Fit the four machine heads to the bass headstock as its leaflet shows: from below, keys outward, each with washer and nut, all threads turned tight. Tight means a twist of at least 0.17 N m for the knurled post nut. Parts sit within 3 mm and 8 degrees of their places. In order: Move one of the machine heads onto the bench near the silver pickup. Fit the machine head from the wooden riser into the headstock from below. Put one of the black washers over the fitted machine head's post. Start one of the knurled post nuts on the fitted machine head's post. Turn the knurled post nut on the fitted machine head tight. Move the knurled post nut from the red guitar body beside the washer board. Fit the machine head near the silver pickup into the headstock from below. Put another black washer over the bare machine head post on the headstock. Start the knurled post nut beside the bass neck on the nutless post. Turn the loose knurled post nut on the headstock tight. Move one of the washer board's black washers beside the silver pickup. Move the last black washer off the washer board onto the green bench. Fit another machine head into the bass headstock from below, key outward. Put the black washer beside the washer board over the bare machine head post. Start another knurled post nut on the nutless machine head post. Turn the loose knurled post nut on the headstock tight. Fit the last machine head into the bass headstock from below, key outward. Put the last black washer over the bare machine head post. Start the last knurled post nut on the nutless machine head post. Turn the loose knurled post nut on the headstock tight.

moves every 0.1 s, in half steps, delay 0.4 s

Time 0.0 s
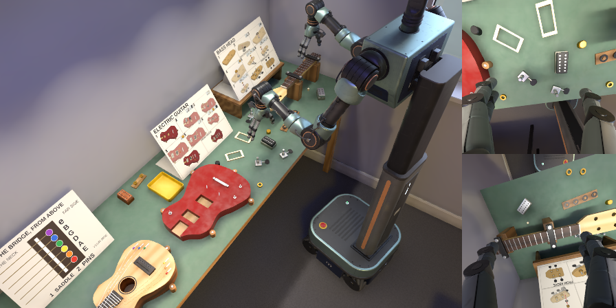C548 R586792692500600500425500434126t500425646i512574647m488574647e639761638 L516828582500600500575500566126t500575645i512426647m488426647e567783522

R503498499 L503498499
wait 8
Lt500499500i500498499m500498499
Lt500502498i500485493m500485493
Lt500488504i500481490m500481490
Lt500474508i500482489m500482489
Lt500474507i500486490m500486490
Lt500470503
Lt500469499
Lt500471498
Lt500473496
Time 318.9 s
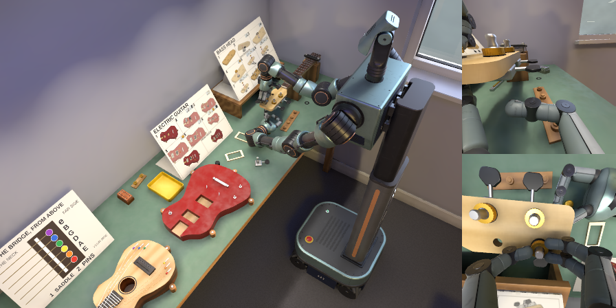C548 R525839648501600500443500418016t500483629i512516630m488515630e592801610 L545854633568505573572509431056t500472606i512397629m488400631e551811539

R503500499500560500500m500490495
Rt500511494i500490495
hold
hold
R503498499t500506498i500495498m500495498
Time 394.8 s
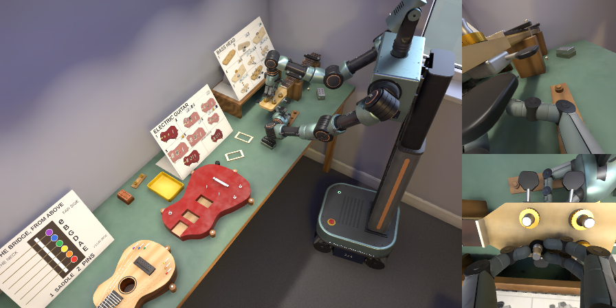C548 R535840660503600506444506417018t500479630i512514630m488514630e609799638 L555861651542521588580537453055t500472607i512401632m488400631e588810560

Rt500505497m500497500
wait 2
Rt500502499i500499500m500498499
Rt500500501i500499500m500500499
Rt500498500i500502500m500502499
Rt500497500i500503500m500503500
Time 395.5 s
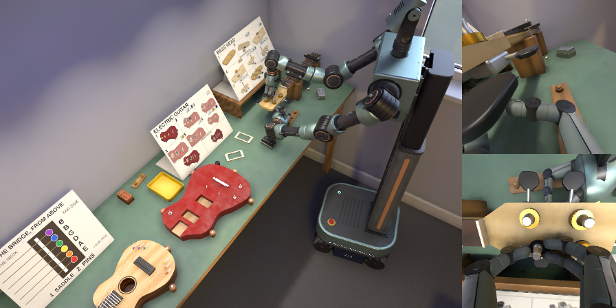C548 R535839660503600506444506417018t500480630i512514631m488514631e609799638 L555861651542521588580537453055t500472607i512401632m488400631e588810560

Rt500496499i500506500m500506500
Rt500494500i500510500m500510500
Rt500496499
hold
hold
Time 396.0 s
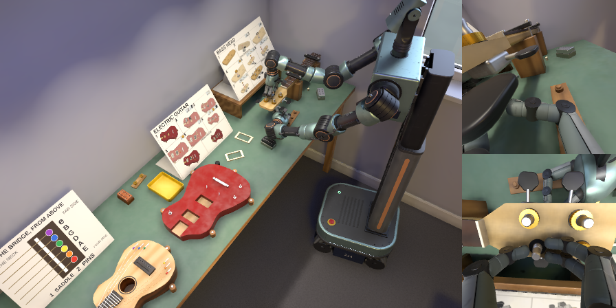C548 R535839660503600506444506417022t500477631i512516631m488516631e609799638 L555861651542521588580537453055t500472607i512401632m488400631e588810560

Rm500503500
Rt500501500
hold
R503490497
R503478497
R503468497501500503500m500502501
R501462496501500504500m500500501
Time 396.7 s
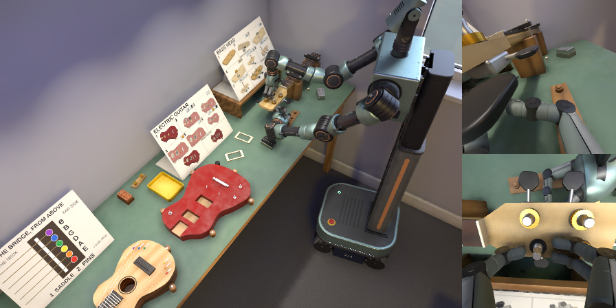C548 R535839660503600505444506417035t500473629i512526631m488525630e609799638 L555861651542521588580537453055t500472607i512401632m488400631e588810560

R503464499499502504500m500499500
R501468503499506504500
R501476515501516504500
R501482530502526507500
R502484547501542509500
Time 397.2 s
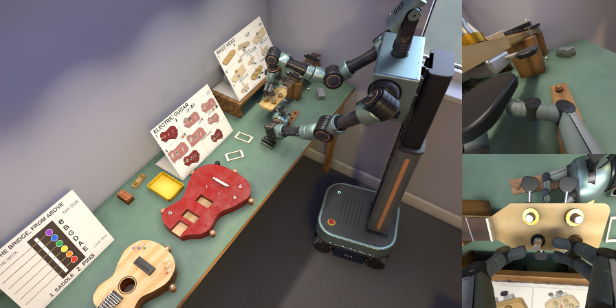C548 R535833660501600506444505417035t500474629i512526631m488527631e609798637 L555861651542521588580537453055t500472607i512401632m488400631e588810560

R501482563501562511500
R504482573499576510500
R508486574496584511500
R513490571492586510500
R515494570491590510500
